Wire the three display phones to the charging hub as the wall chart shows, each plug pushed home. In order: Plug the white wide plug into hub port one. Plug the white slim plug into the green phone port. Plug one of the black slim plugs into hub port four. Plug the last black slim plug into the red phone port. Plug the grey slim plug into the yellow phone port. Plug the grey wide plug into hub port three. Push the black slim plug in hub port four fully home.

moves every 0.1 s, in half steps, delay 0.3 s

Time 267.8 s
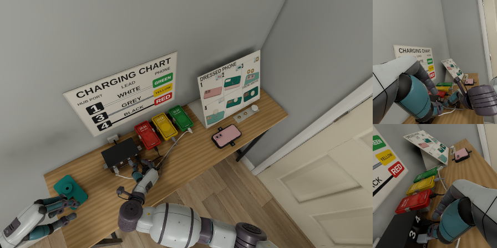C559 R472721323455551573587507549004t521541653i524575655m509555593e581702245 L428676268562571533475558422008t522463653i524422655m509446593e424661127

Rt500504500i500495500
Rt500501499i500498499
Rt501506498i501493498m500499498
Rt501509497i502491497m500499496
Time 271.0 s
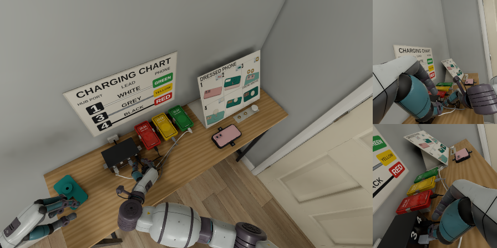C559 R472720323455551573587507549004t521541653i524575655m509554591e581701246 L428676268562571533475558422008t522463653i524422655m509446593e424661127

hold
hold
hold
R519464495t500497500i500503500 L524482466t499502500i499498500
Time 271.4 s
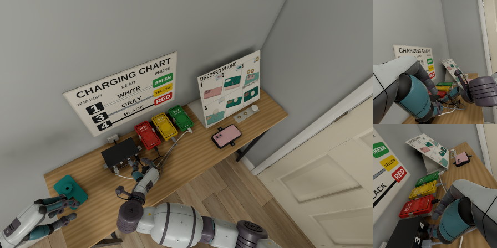C559 R473714322455551573587507549003t521542653i524575655m509554592e582701247 L428676268562571533475558422008t522463653i524422655m509446593e424661127

R541432489t500493500i499506500e533502516 L544466436t499505500i499495500
R570424491t500490500i499509500e556504523 L539468439t500508500i499492500
R588440500t500489500i498510500e573506521 L523484467t500510500i499490500
R599456513t500489500i498511500e579518503 L509498492t500510500i499490500
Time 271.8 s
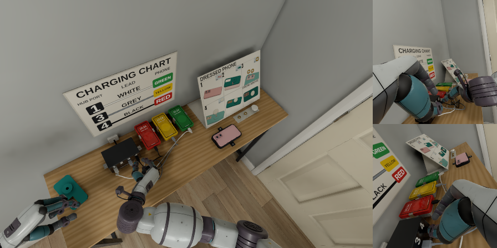C559 R474712321455551573587507549003t521541653i524576655m509554592e583701247 L430675266562571533475558422009t522463653i523421655m509446593e424661124

R599458518t500491500i499509500e568532467
R603462517500502500500e557546436 L498504503
R598458510e551538441
R565472504e534520468
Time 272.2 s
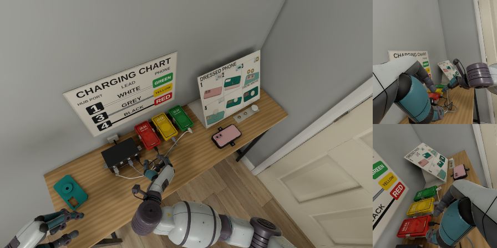C559 R491698320454551573587508549022t521529653i522587655m509554592e597703250 L435670257562571534475558422025t521473653i522410655m509446593e423658114

R526488502
hold
hold
hold
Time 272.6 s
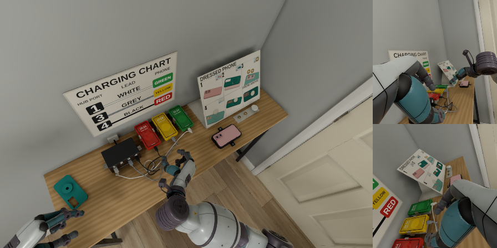C559 R508691323454552572587508549030t521523653i522593655m509554592e607710240 L435671257562571533475558422030t521477653i522407655m509446593e423659114

hold
L502498497
L501498498
R500500500
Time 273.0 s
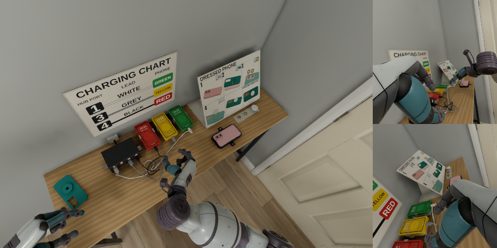C559 R509691323455551573587508549030t521523653i522593655m509554592e607710240 L435671258562571533475558422030t521477653i522407655m509446593e423659114

hold
hold
hold
hold
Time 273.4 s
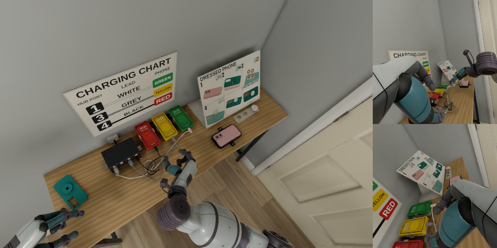C559 R509690323455551573587508549030t521523653i522593655m509554592e607710240 L435671257562571533475558422030t521477653i522407655m509446593e423658114

hold
hold
hold
hold
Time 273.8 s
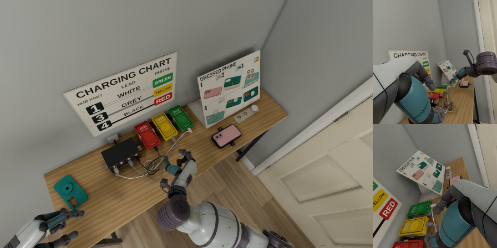C559 R509690323455551573587508549030t521523653i522593655m509554592e607710240 L435671257562571533475558422030t521477653i522407655m509446593e423658114

hold
hold
hold
hold
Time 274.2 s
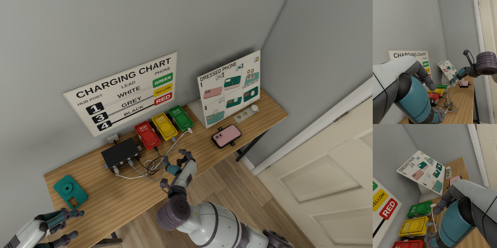C559 R509690323455551573587508549030t521523653i522593655m509554592e607710240 L435671257562571533475558422030t521477653i522407655m509446593e423658114

done
